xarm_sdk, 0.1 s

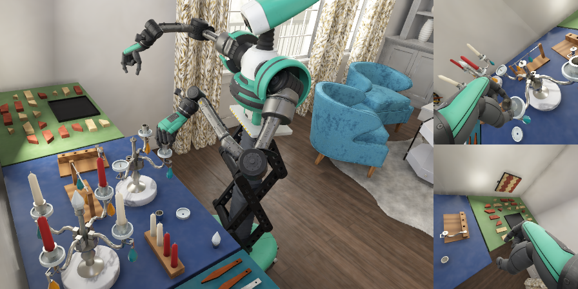R 498 -302 415, 2 5 -100, 83 -56 -1, 24, tips 15 20 124, 15 74 125, 6 44 74, -10 41 66, -22 40 59. L 408 117 273, 6 -1 -100, -94 -33 -5, 14, tips 15 -27 124, 16 -66 126, 7 -45 63, -10 -43 56, -22 -42 51. Base. Camera 562 1089 891, -29 -80 -52, -95 29 9
right.set_servo_cartesian([497.7, -301.7, 415.3, -179.7, -3.0, 56.1])
right.set_gripper_position(213)
right.move_thumb(14.6, 19.7, 124.1)
right.move_index(15.3, 73.9, 125.4)
right.move_middle(6.4, 43.7, 73.7)
right.move_ring(-9.9, 40.6, 65.7)
right.move_little(-21.8, 39.5, 59.2)
left.set_servo_cartesian([408.3, 117.1, 272.9, -177.1, -1.9, -70.9])
left.set_gripper_position(121)
left.move_thumb(15.0, -26.8, 124.0)
left.move_index(15.9, -66.2, 125.6)
left.move_middle(6.7, -44.7, 63.2)
left.move_ring(-10.4, -42.8, 56.0)
left.move_little(-21.9, -41.6, 51.0)
base.move(0.0, 0.0, 0.0)

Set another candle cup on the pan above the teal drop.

right.set_servo_cartesian([497.7, -301.8, 415.2, -179.7, -3.0, 56.1])
right.set_gripper_position(211)
right.move_thumb(14.8, 19.8, 124.2)
right.move_index(15.3, 73.6, 125.4)
right.move_middle(6.4, 43.6, 73.2)
right.move_little(-20.9, 39.6, 58.6)
left.set_servo_cartesian([408.9, 117.1, 267.0, -177.2, -1.8, -70.9])
left.set_gripper_position(0)
left.move_thumb(17.4, -43.5, 119.1)
left.move_index(17.6, -49.8, 120.8)
left.move_middle(6.7, -44.2, 63.6)
left.move_ring(-10.6, -42.5, 56.0)
left.move_little(-21.4, -41.3, 51.3)
